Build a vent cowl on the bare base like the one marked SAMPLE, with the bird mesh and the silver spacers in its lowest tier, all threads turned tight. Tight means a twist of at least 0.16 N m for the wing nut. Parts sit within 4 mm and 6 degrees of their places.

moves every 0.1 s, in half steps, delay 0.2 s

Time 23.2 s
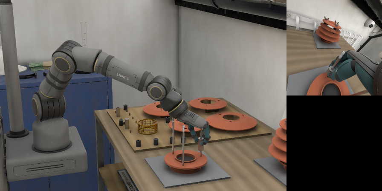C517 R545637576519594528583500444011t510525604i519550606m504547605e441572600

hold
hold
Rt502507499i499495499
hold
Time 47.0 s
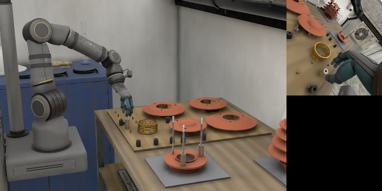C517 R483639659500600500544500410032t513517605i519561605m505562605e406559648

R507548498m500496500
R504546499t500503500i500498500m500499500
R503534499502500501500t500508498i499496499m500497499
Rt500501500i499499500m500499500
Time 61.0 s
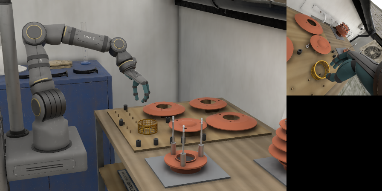C517 R497625657501600500572499431024t512521605i520558606m505558605e400564661

hold
R503498499e504494487
Re511484468
Re516478451
R503502499e518478451
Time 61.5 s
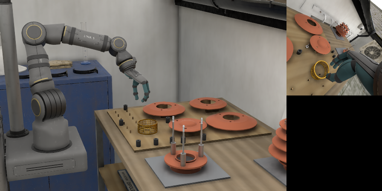C517 R497624657501600500572499431024t512521605i520558606m505558605e400564661

hold
R503502499
hold
R503500499
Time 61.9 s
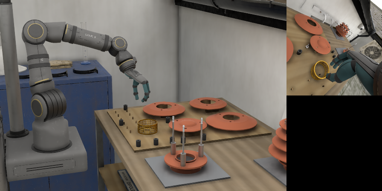C517 R497624657501600500572499431024t512521605i520558606m505558605e402561654

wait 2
R503516499
R502534501
R501562498
R503578499
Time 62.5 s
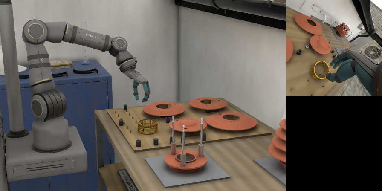C517 R497625657501600500572499431024t512521605i520558606m505558605e402561653

R501578498
R500560500
R500536500
hold
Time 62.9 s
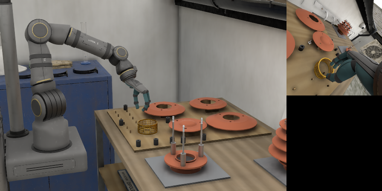C517 R497635657501600499572499430024t512521605i520558606m505558605e406560654

hold
R503502499
hold
hold
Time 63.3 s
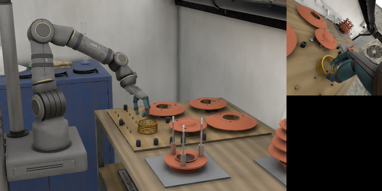C517 R497640657501600500572499431024t512521605i520558606m505558605e407560654

hold
R500518500t501504500i500496500m500497500
R498534499t501506500i500494500m500495500
R498548499i500494500m500494500
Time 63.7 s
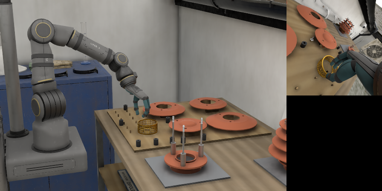C517 R497640657501600500572499431024t512521605i520558606m505558605e408560654

R501546498501498503500t500505500i500493500m500494500
R501534498t500505500i500493500m500494500
Rt500505500i500493500m500494500
R500508500500500500500t500505500i500493500m500494500
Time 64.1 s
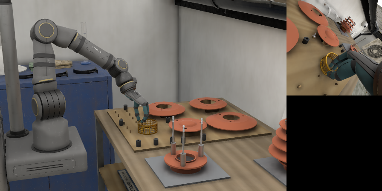C517 R497646657500600500572500431011t513527605i520550606m505551606e410561655

Rt500505499i500495499m500494499
R502500501t500506499i500496499m500495499
Ri499496499m500498499
Rt501512495i498494497m499496497
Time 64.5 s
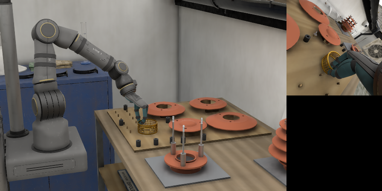C517 R497648657500600500572500431000t513531605i520544606m505545606e411561656

Rt502518492i497490496m499493495
Rt502519491m499492495
hold
Rt502518492
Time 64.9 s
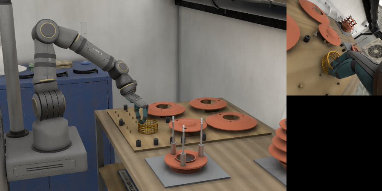C517 R497648657500600500572500431000t513533604i521543606m505544605e411561656

hold
R501496498
R501482498
R502462494500498500500
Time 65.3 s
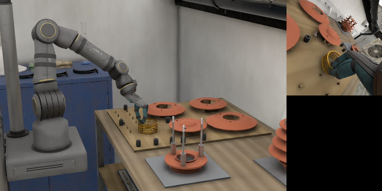C517 R497648657500600500572500431000t513533604i521542606m505544605e411561656

R509440478501492498500
R515424454501486498500
R525420422499476496500
R531422397497468495500i496490496
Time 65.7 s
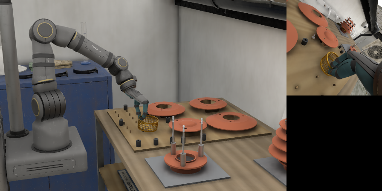C517 R497642656501600500574500432000t513533604i521543606m505544605e409560654

R537424380498462493500
R538426369498460493500
R539428368498460493500
R539428366496460492500
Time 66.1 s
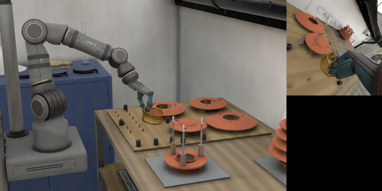C517 R502630641503600500584498446000t512534604i519543606m505544605e403559649

R539430366496460492500
R540428364495458490500
R541432362497458491500
R541436362496458492500
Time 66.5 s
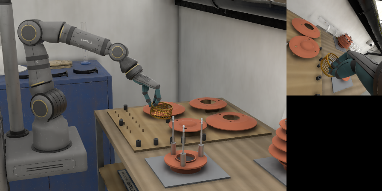C517 R508619621506600501594494465000t512534604i519543606m505544605e404558641

R541442360496456492500
R542450358494456492500
R543458356495454490500
R544468359495454490500
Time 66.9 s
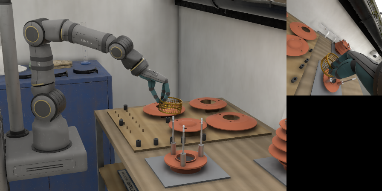C517 R514609600510599502599490487000t512534604i519543606m505544605e411557633

R540478372497458491500
R535490392497464491500
R525502424498476493500
R515512454497486495500
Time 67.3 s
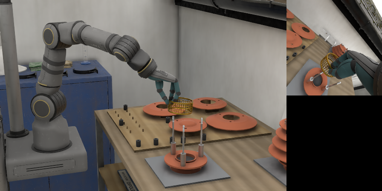C517 R521604579514599503599486510000t512534604i519543606m505544605e429559625

R507512477499494497500
hold
hold
hold
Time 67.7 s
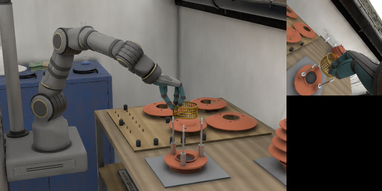C517 R523606571516599503597484519000t512534604i519543606m505544605e438563619

hold
Rt503516493i498488495
hold
hold
hold
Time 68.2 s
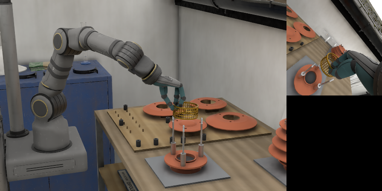C517 R523606571516599503597484519000t513534604i519543606m505544605e438563619

hold
R499500502
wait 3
R504516501504498495500
R504536501505498491500
R504574499505498491500
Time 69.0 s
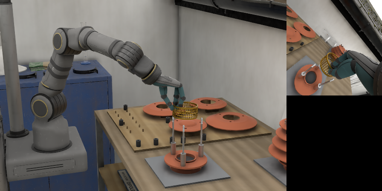C517 R523606571516599503597484519000t513534604i520543606m505544605e438563619

R503604499504500493500
R503628499
R502636501
R500626500
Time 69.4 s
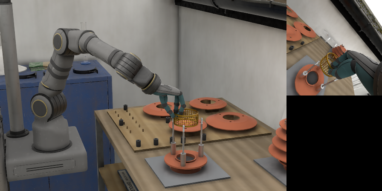C517 R524614571520598506596479519000t513534604i520543606m505544605e438563618

R500608500500500500500
R499580502
R500556500
R499532502
